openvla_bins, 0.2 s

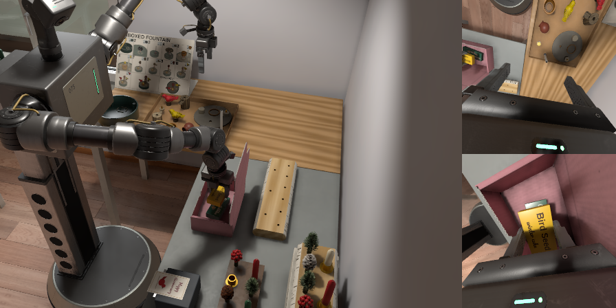R -45 143 1558, 3 66 75, 92 27 -27, 54. L -103 -370 1675, -2 75 66, 22 -64 74, 110. Base. Camera 1229, 2 -75 -66

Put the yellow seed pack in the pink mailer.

128 140 138 128 128 128 121 128 128 128 128 128 128 255 128 128 128
